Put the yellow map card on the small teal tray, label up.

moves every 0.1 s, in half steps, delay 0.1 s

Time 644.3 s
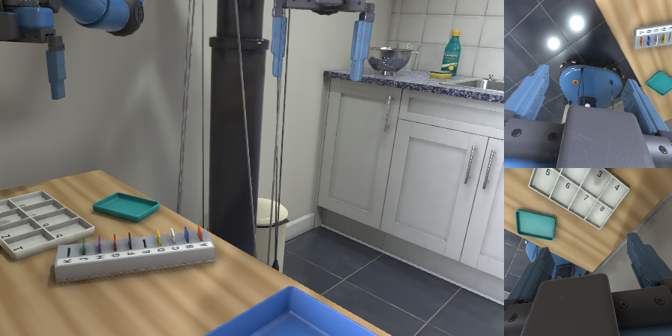C519 R414536420500600500400500500094e431502494 L525520394500600500400500500094e537487469

hold
L494500500500502500500
L486502499498504502500
L478506497496510502500
L470508494494516504500
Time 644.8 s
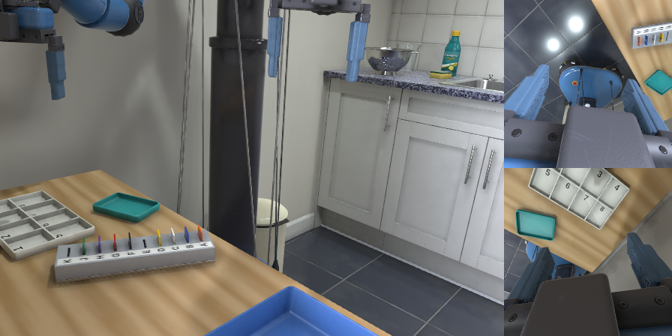C519 R414536420500600500400500500094e431502494 L523520394499600499400499503094e537487469

L462510494492522506500
L454514494490528507500
L448518491488532509500
L446518491488534509500
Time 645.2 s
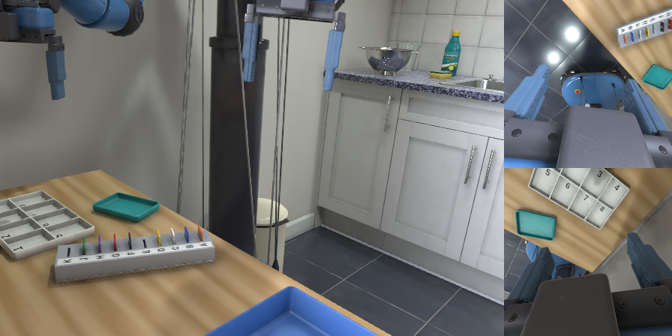C519 R414536420500600500400500500094e431502494 L514523393494600493402495521094e535488471

L446518491488534509500
L446522491488532509500
L448524491486532509500
L448524493486532509486
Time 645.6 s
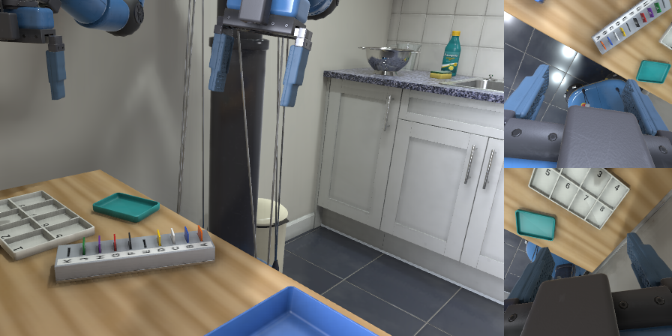C519 R414536420500600500400500500094e431502494 L503527391486598487410492543094e532489473

L450524493488532509500
L452524494488534509473
L454524494488534509500
L456526494488532509476
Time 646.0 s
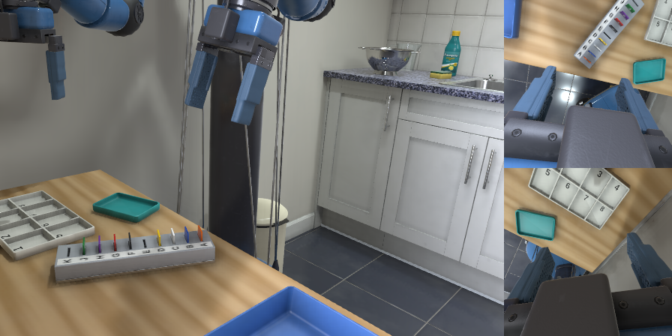C519 R414536420500600500400500500094e431502494 L491534389474595483427492568070e530490475

L458526494488532509500
L460528496488532509486
L464528496488532509500
L468528496486532509500
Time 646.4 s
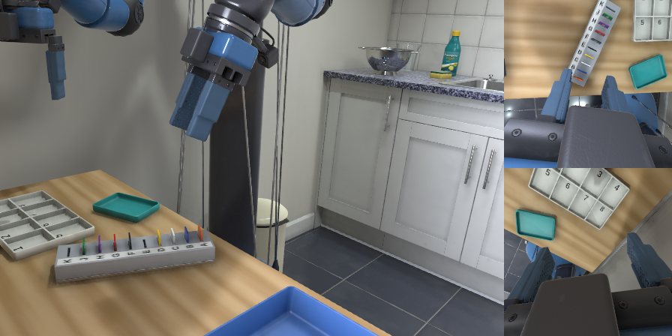C519 R414536420500600500400500500094e431502494 L483539388464592482444494582040e529489475

L474526497488530509500
L478526499492524508500
L484524499494516504500
L490522499496510502500
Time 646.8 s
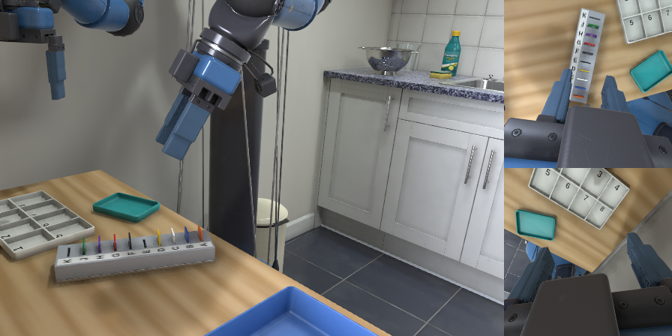C519 R414536420500600500400500500094e431502494 L476546388454587484465499594040e529488473

L494514500498504502500
hold
hold
hold
R500504502 L502506500
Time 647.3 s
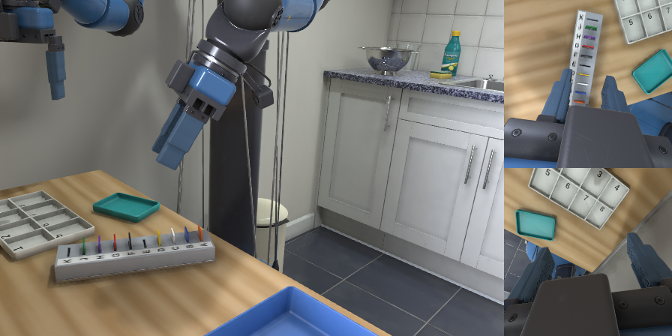C519 R414536420500600500400500500094e431502494 L475549387453587484468500595040e528487472

R500518500e500518500 L500518500e500518500
R500534500e500536500 L500534500e500536500
R500546500e500544502 L500546500e500544500
R500550500e500542504 L500552500e500540498
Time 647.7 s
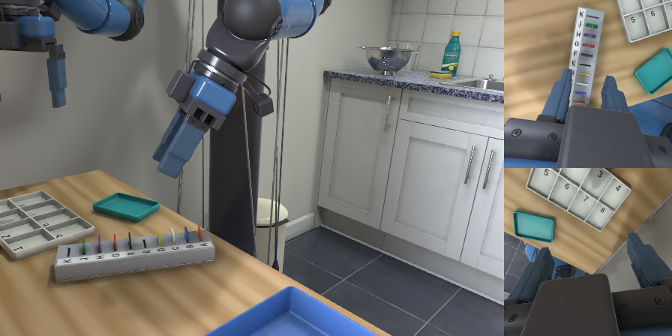C519 R414540420500600500400500500094e431506494 L475553388453587484468500595040e528491472

R500546500e500540502 L500546500e500540500
R500538500e500540500 L500538500e500540500
R500532502e500540498 L500532500e500542500
R500522502e500536496 L500522500e500540502
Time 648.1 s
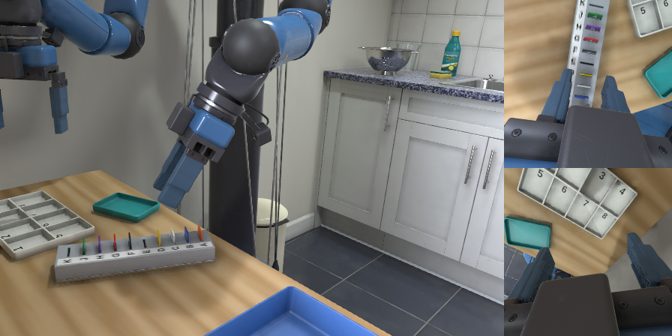C519 R414551420500600500400500500094e431515494 L475564387453587484468500595040e528500472

R500508500
hold
hold
hold
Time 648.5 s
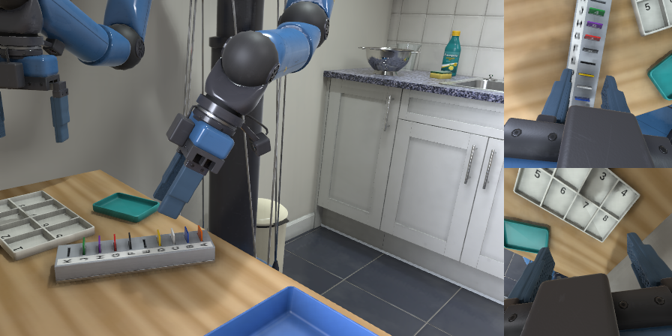C519 R414553420500600500400500500094e431520494 L475566387453587484468500595040e528505472

hold
L498508500
L496518500
L492528498
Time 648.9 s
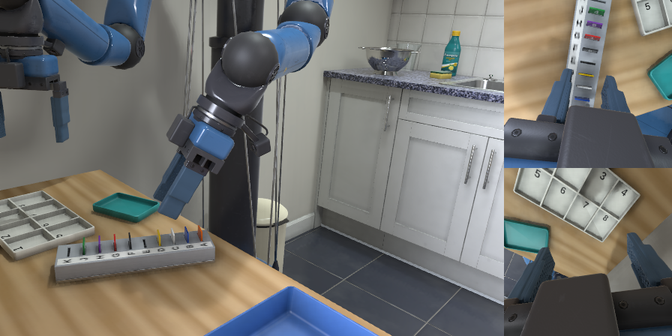C519 R414554420500600500400500500094e431520494 L475567387453587484468500595040e528504472

L490534496
L490532497
L494526500
L496518498
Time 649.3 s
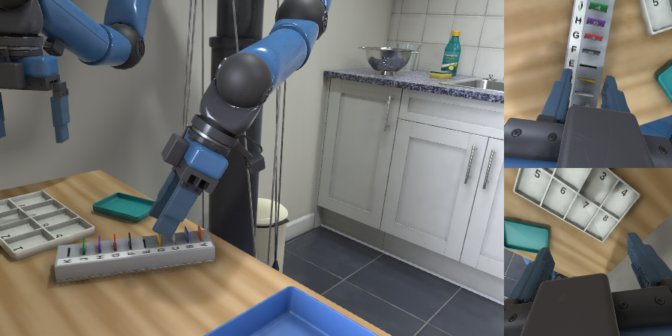C519 R414554420500600500400500500094e431520494 L473574387453587484468500595040e526501469

L498514500
L498506500
hold
hold
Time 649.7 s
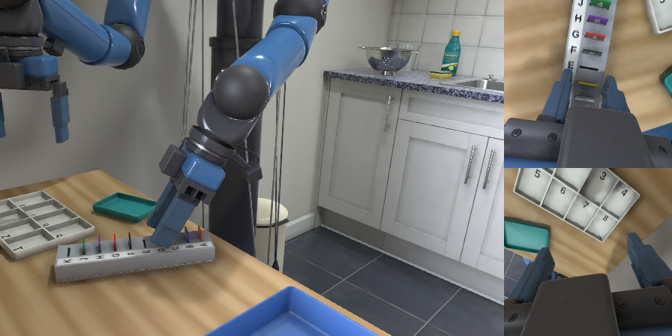C519 R414554420500600500400500500094e431520494 L472577386453587484468500595040e525499467

L500500502500500500478
hold
L500500500
hold
hold
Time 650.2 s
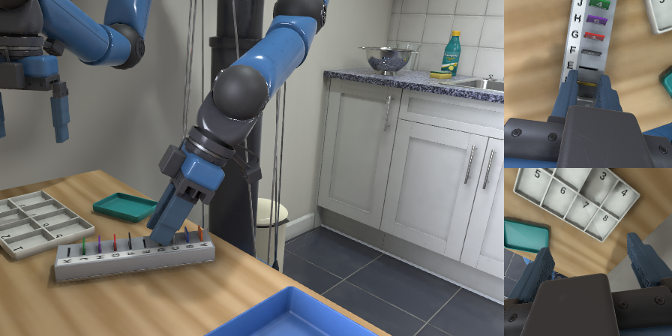C519 R414554420500600500400500500094e431520494 L472577387453587484468500595026e525499467

hold
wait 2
L500490500
L500478500
L500462502
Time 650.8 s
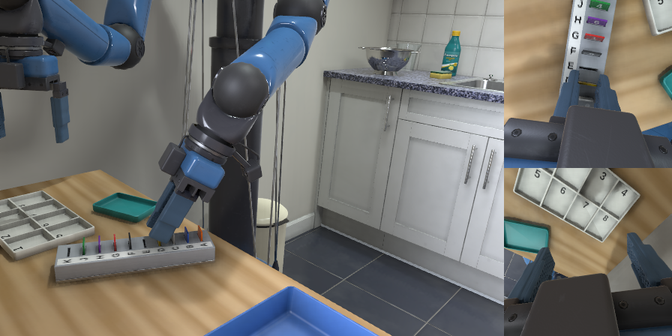C519 R414554420500600500400500500094e431520494 L472576386453587484468500595023e525499467

L498452504498504498500
L496462508494514494500
L491474512488522491500
L491484514487526489500
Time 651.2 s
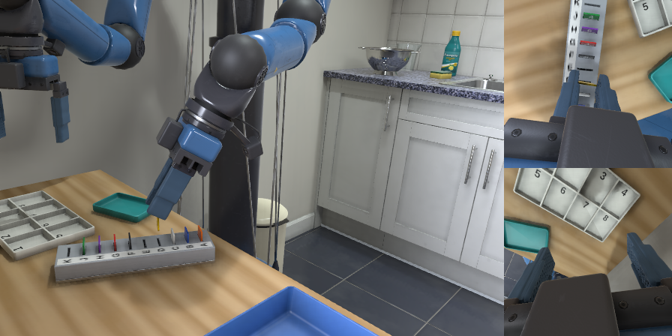C519 R414554420500600500400500500094e431520494 L472567388454587484475504597023e526503470

L491490516487530487500
L489490515487530485500
L489492517485530485500
L489494519485530487500
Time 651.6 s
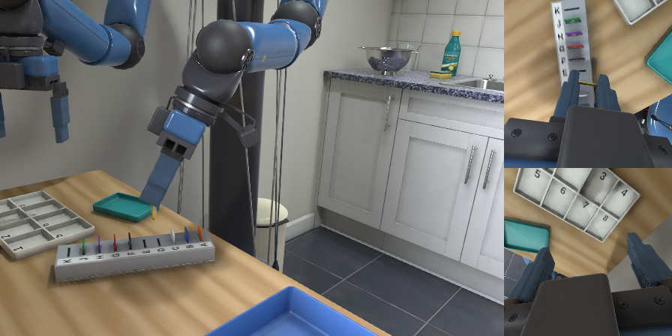C519 R414554420500600500400500500094e431520494 L470565390459590484494515599023e524505473

L489494521487530487500
L489494521487530487500
L487496521487530487500
L487498523485530485500
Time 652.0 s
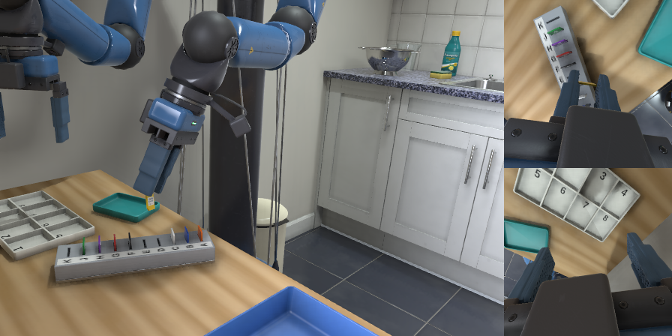C519 R414554420500600500400500500094e431520494 L467564396465592483522526594023e523507477

L487496523485530485500
L485498525487530487500
L487500525487530487500
L487502525487530487500
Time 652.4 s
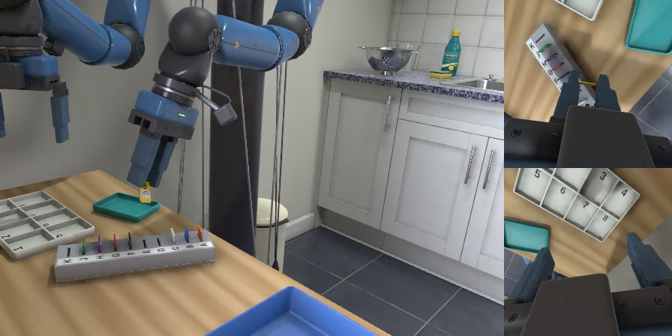C519 R414554420500600500400500500094e431520494 L464563401470593480546533583023e521510482

L487502525485530487500
L485500525485530487500
L485502527487530487500
L485504527487530487500
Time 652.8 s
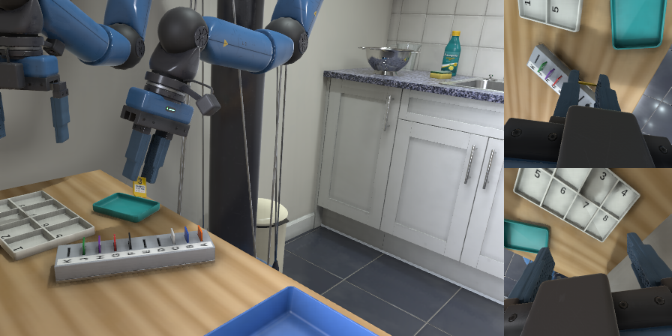C519 R414554420500600500400500500094e431520494 L461564407474594476567535566023e520512487

L487504525485528485500
L487506525485528487500
L487506525487530487500
L489506525487530487500
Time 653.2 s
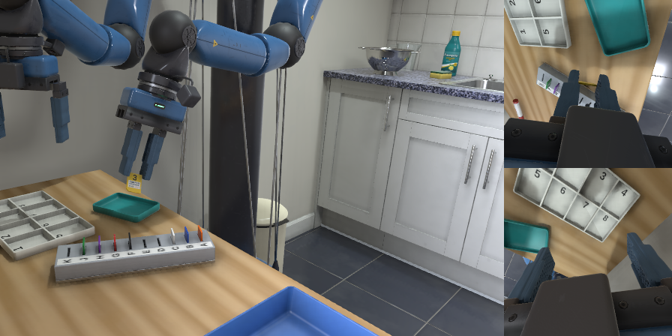C519 R414554420500600500400500500094e431520494 L458565412478593471583534545023e519515492

L487506523485530487500
L489508523485530487500
L489508521485530487500
L489508519487530487500
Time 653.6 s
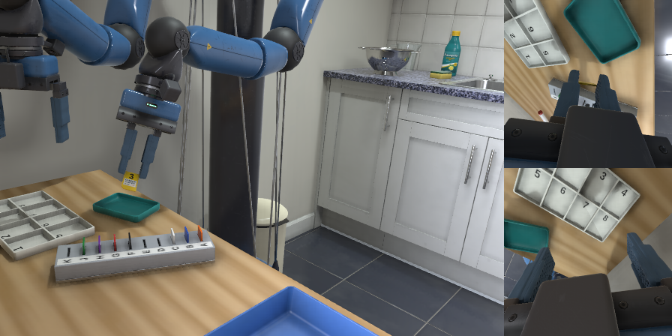C519 R414554420500600500400500500094e431520494 L455566417479591465594529520023e520518498

L491510522487530485500
L491510520485530485500
L491510518485530487500
L493510516487530487500
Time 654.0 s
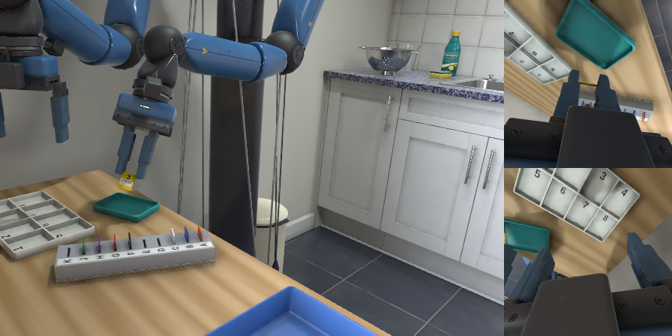C519 R414554420500600500400500500094e431520494 L453568421480590460598520498023e521519502

L493512516487530487500
L495514514485528487500
L495512512487528487500
L496512510489526489500
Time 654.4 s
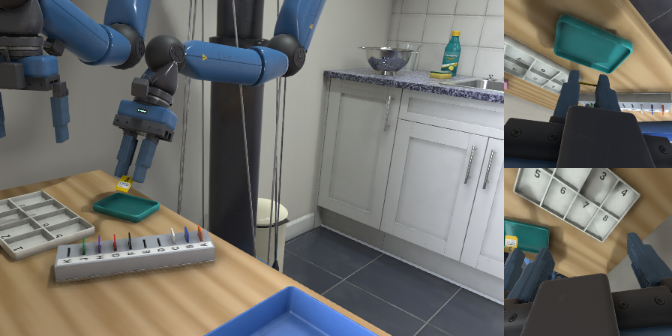C519 R414554420500600500400500500094e431520494 L452571425480587455596509474023e522521506

L496514508490520492500
L496516506494512496500
L498516504496506498500
hold
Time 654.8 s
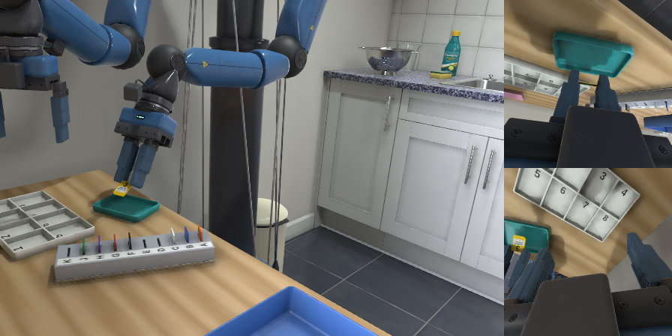C519 R414554420500600500400500500094e431520494 L451574426478585452591501460023e523522508

L500502502
hold
hold
L500510498
L502520498
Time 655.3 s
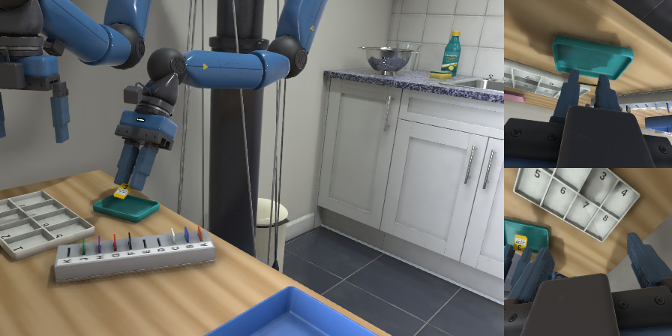C519 R414554420500600500400500500094e431520494 L451576427478585452591500459023e524522508

L502524498
L500522498
L500518500
L500514500
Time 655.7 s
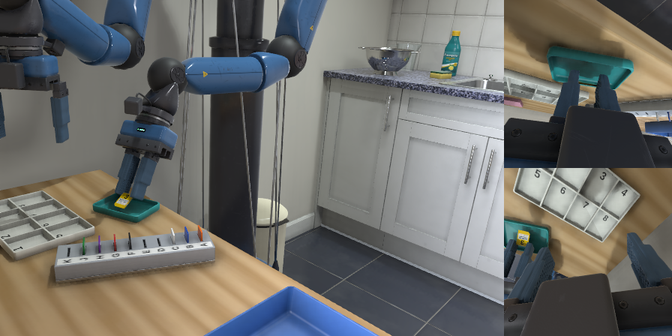C519 R414554420500600500400500500094e431520494 L451581426478585452591500459023e523522508

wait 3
L500500502500500500510
L500500502500500500508
hold
hold
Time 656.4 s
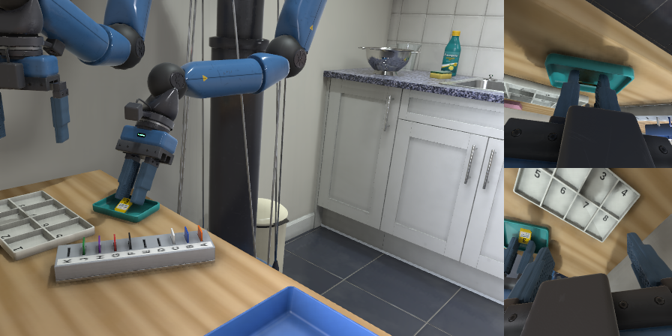C519 R414554420500600500400500500094e431520494 L451582426478585452591500459023e523522508

hold
hold
L500494500
L500484500
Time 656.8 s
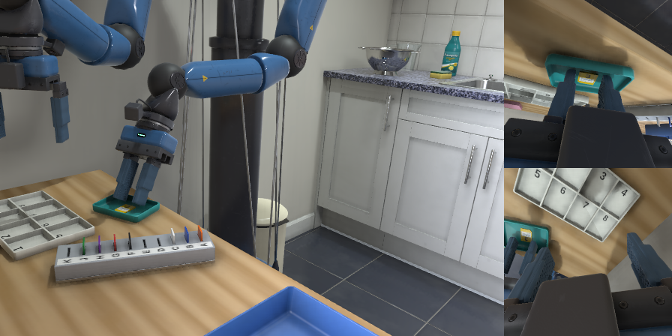C519 R414554420500600500400500500094e431520494 L451583426478585452591500459031e523522508

L502466504500500500540
L504444508500500500540
L507432514500500500540
L509432520500500500540
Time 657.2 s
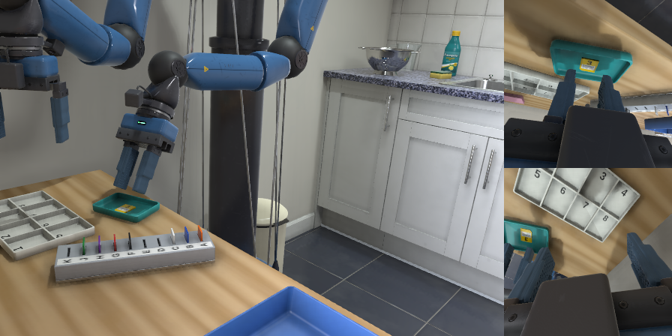C519 R414554420500600500400500500094e431520494 L451575427478585452591500459036e524522509

L509444520500500498540
L507462516500500498529
L506480508
hold
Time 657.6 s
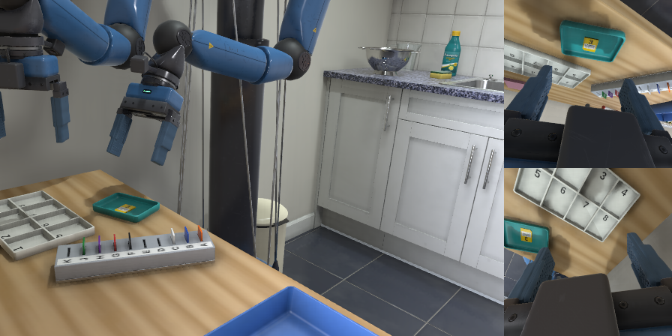C519 R414554420500600500400500500094e431520494 L453564431478585452591500458086e526524511

L500498500
hold
hold
L500500500
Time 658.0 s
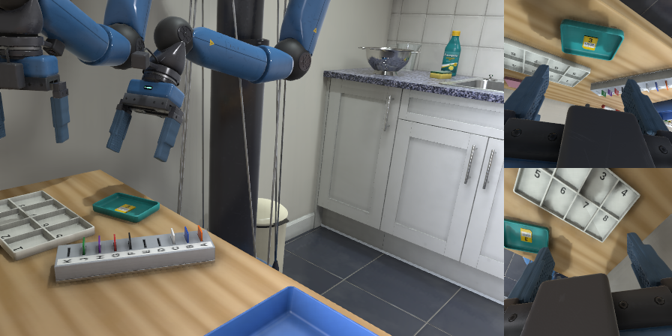C519 R414554420500600500400500500094e431520494 L454562432478585452591500459094e526524512

hold
hold
hold
hold
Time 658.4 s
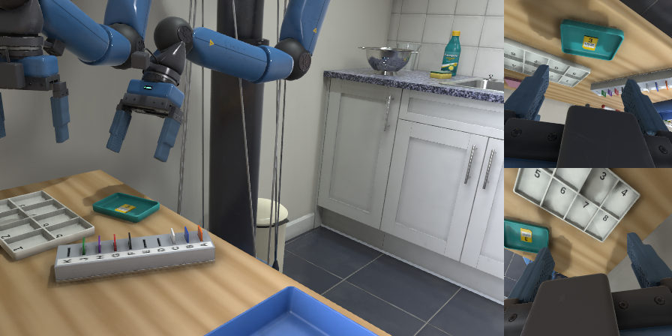C519 R414554420500600500400500500094e431520494 L454562432478585452591500459094e526524512

done
